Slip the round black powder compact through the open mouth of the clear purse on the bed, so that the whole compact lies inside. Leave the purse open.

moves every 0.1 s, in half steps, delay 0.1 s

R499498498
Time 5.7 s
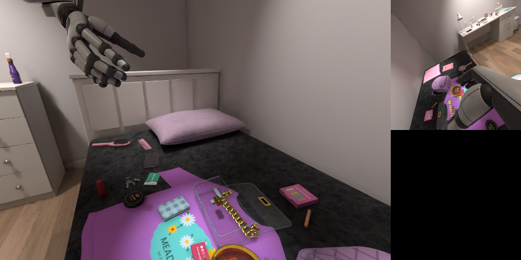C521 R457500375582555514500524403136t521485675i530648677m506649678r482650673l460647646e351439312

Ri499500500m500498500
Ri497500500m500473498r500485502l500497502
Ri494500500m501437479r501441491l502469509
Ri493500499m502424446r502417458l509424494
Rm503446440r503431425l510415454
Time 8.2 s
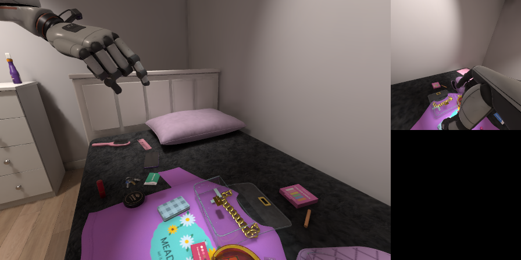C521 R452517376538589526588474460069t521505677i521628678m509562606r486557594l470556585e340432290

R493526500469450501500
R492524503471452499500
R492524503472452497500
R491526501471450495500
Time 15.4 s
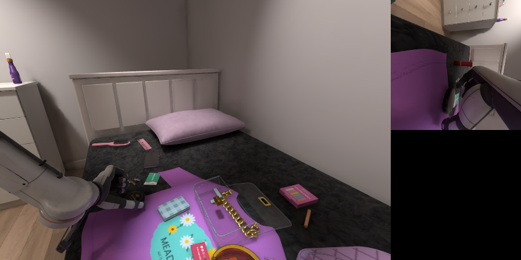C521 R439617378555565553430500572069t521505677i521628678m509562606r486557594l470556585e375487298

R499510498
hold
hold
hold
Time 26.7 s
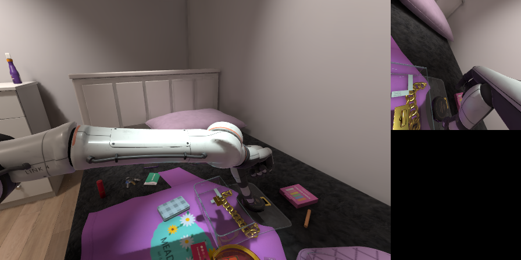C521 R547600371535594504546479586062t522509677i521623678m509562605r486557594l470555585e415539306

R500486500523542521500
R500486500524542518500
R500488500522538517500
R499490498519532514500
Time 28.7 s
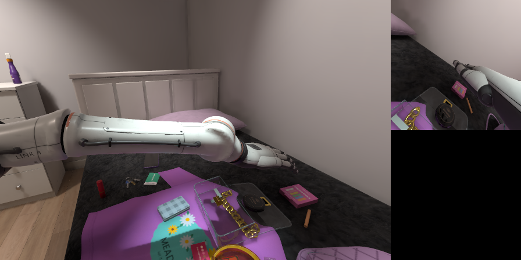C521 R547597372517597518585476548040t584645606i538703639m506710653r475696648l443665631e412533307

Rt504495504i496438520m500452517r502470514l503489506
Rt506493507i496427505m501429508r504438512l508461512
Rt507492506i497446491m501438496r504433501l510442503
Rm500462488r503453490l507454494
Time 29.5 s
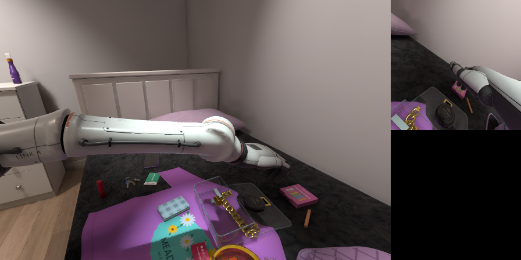C521 R547597372517597518585476548000t591636613i533614649m507620658r481612651l454600631e412533307

R496528498497500499500
R495546496496500500500
R495554496494500499500
R497560495493500500500
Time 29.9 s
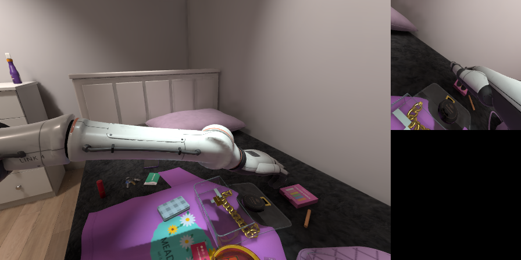C521 R546606371517597516585477548000t591636613i533614649m507620657r481611650l455597629e413535307

R497562495493500500500
R497554495494500499500
R495544496496500498500
R496532498
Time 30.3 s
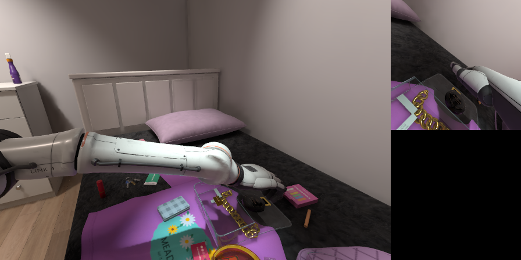C521 R546617370517598512584479549000t591636613i533614649m507620657r481611650l455597629e414538308

R497522499499500498500
R497516499
R497518499m500500501
R496518498m500500502
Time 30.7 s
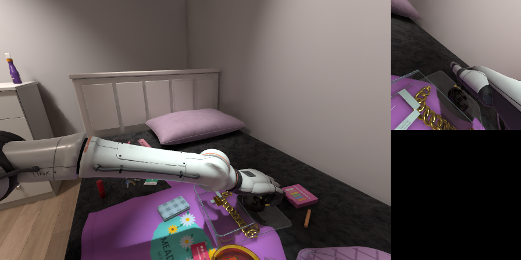C521 R546621370519598511584478549000t591636613i533614649m507620656r481611650l455597629e414540309

hold
hold
R492514498m499500504
R487510494
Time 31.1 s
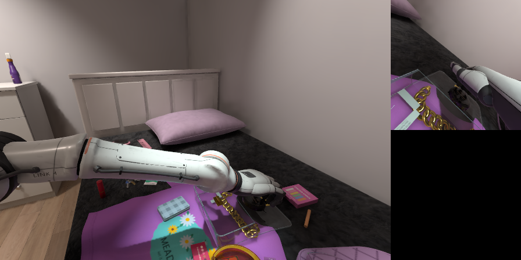C521 R547621370520597511584477549000t591636613i533614649m507620656r481611650l455597629e414540309

R481506493497500507500
R476504492m500498503
R473504491
R473506491498500508500m501495501
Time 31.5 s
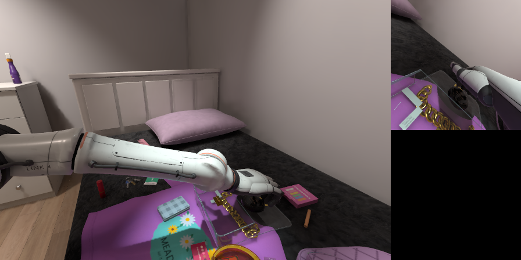C521 R543620369519598511584478549000t591636613i533614649m506623659r481611650l455597629e412534308

R474506493
R473506491m501494500
R473506491497500507500m500493500
R476506492
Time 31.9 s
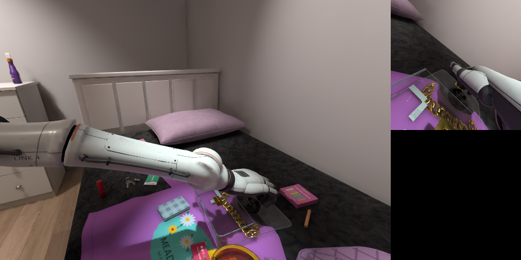C521 R539619367517598510585480549000t591636613i533614649m507621659r481611650l455597629e410529307

R477508493m500494500
hold
R489508498
Rm500497500
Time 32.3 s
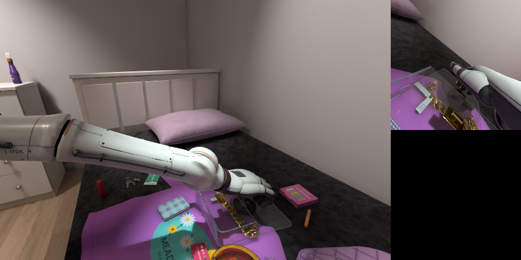C521 R537619367517598510585481549000t591636613i533614649m507618658r481611650l455597629e409526307

hold
hold
Rm500498501
hold
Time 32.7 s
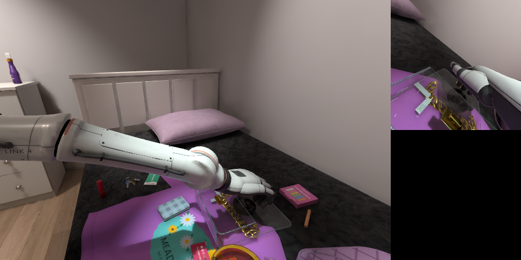C521 R537619367516598510585481549000t591636613i533614649m507618657r481611650l455597629e409526307

R494508499500500504500m500499501
hold
R496508500506500506500
R499506503513500509500m500500501
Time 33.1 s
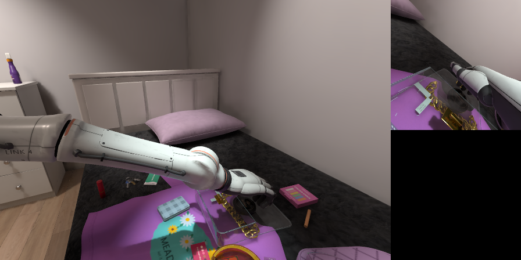C521 R537619367515598512585481549000t591636613i533614649m507618657r481611650l455597629e410527307

R504504507518500510500
R505502508521500510500
R502508506517500508500m501502502
R499514503512500507500
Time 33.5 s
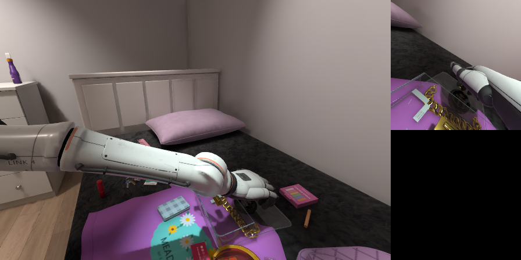C521 R538620369509597524586480546000t591636613i533614649m507618658r481611650l455597629e412531305

R492508498506498506500m500501500
R481502493502498506500
R475496490498498508500
R469490489499498513500m500500499
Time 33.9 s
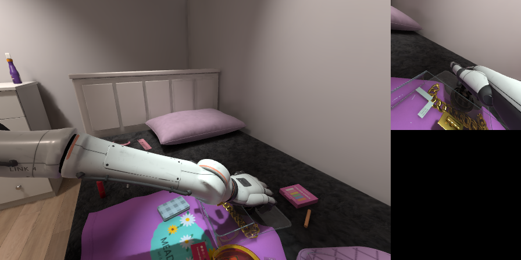C521 R535621369504596526587483547000t591636613i533614649m507620658r481611650l455597629e412531304

R465490487498496515500
R464488488496496517500
R463488486496496517500
R463486486496496517500
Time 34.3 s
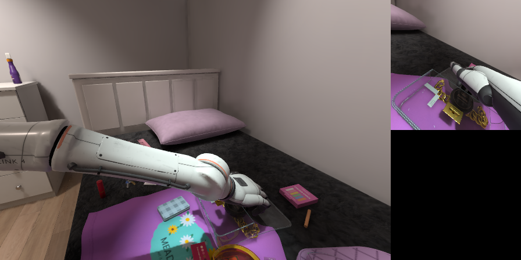C521 R528620366494597524587493549000t591636613i533614649m507619658r481611650l455597629e411528303

R464488488496496517500
R467490490496496517500
R470490491495496515500
R476490492496496512500
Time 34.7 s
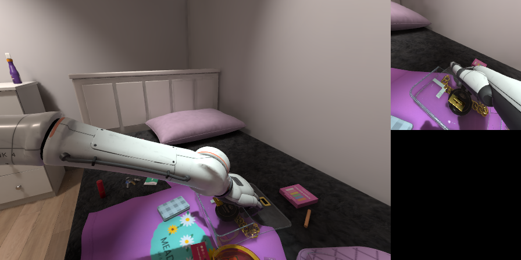C521 R519618363481596521586506551000t591636613i533614649m507619657r481612650l455597629e410525302

R480492494498496511500
R481494493498498508500
R488496496499498506500
hold
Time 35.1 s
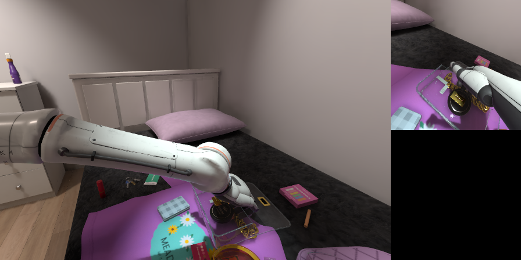C521 R516616362475595519584511553000t591636613i533614649m507619657r481612650l455597629e410524301

hold
hold
hold
hold
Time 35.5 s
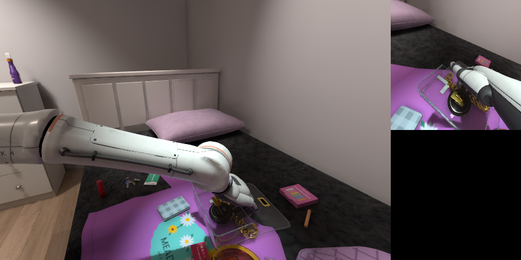C521 R516617362475595519584512553000t591636613i533614649m507619657r481612650l455597629e410525301

hold
Rm500500501
hold
hold
hold
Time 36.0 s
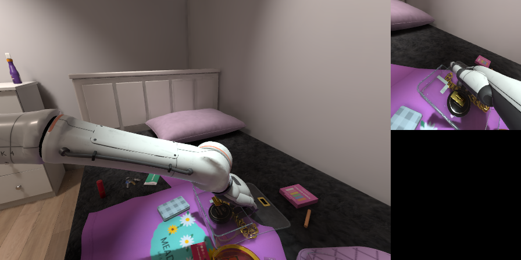C521 R516617362475595519584512553000t591636613i533614649m507619658r481612650l455597629e410525301

hold
hold
hold
Rm499500500
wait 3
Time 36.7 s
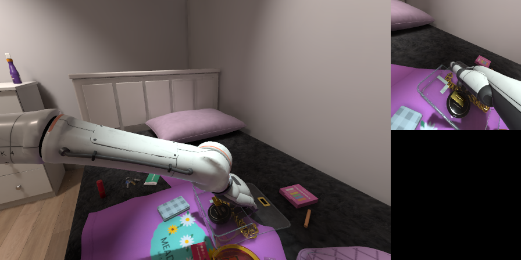C521 R516617362475595519584512553000t591636613i533614649m506619658r481612650l455597629e410525301

Rm500501500
hold
hold
R511496502501502494500m501500500
R526494507502504489500
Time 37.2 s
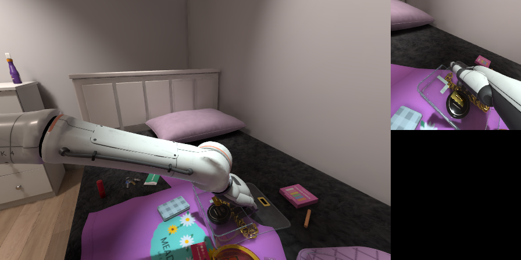C521 R517617362476595520584510553000t591636613i533614649m506620658r481611650l455597629e410525301

R536486512504504483500
R537474514504504481500
R528450511505506478500
R518428505505506478500
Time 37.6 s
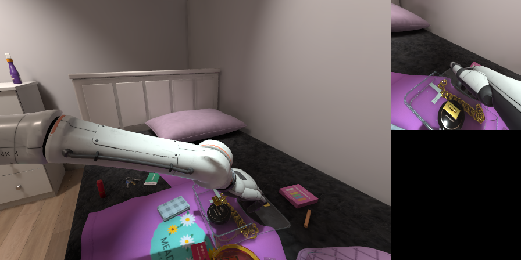C521 R525612365489597523586498550000t591636613i533614649m507620658r481611650l455597629e410524302

R509410504505506478500
R507412503504506481500
R504418502503504482500
R504424502504504483500
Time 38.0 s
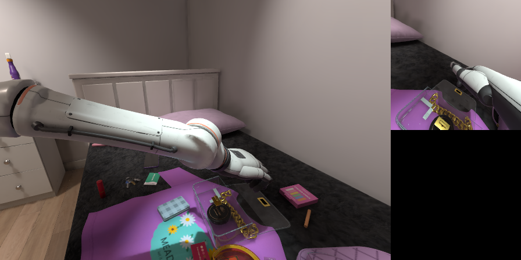C521 R529593366505596526587483546000t591636613i533614649m507620658r481611650l455597629e402512301

R501438502503504486500
R500460500502502492500
R500482500
hold
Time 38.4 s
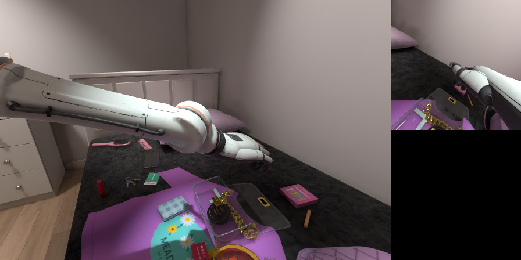C521 R530584367512595527586476544000t591636613i533614649m507620658r481611650l455597629e399507300

hold
hold
hold
hold
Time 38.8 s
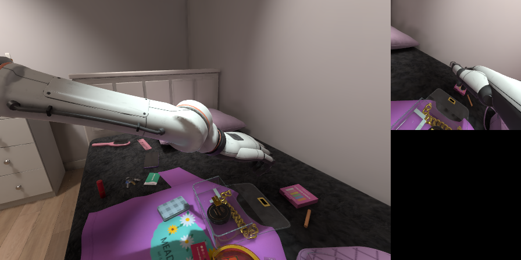C521 R530584367512595527586476544000t591636613i533614649m507620658r481611650l455597629e399508300

hold
hold
hold
hold
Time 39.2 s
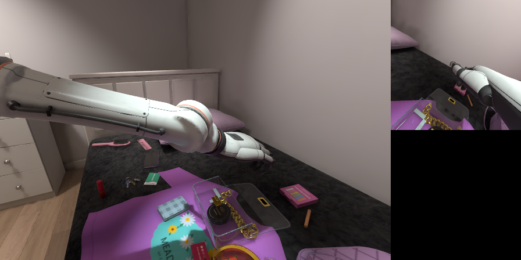C521 R530584367512595527586476544000t591636613i533614649m507620658r481611650l455597629e399508300

done
